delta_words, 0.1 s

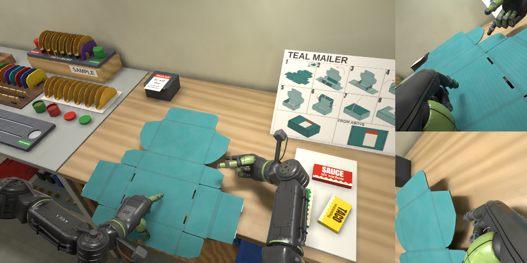R 39 668 551, -96 18 21, 27 61 74, 70, tips 15 -12 123, 16 102 125, 6 44 75, -10 40 66, -21 39 60. L -179 725 412, 24 90 35, -31 42 -85, 73, tips 15 13 123, 15 -105 124, 6 -44 75, -10 -40 67, -21 -39 60. Base. Camera 1580, -5 69 72, 100 7 0

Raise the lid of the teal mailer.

R left 31 away 10 tipaway 0 open 1t500500500i500504498m500500500r500500501l500500500 L right 0 close 2t500499500i500500500m500500500r500500501l500500500 B500500500
